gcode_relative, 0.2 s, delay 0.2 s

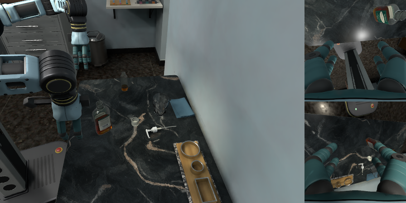R 321 -432 281, -3 33 -94, 20 93 32, 75, tips 19 -44 131, 19 46 131, -19 46 131, -19 -46 131. L 408 -52 249, -9 -21 -97, -26 -94 23, 90, tips 19 54 132, 19 -52 133, -19 -52 133, -19 52 133. Base. Camera 356 -893 717, 32 68 -65, 92 -40 3

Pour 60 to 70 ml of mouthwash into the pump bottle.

T1 G91 G1 X12.3 Y7.8 Z-11.5 A12.2 B6.2 C-10.0 S57.9
T1 M100 (thumb) 0.0 3.1 0.1
T2 G91 G1 X-1.5 Y-13.1 Z-17.2 A-13.5 B-4.0 C-8.7 S100.1
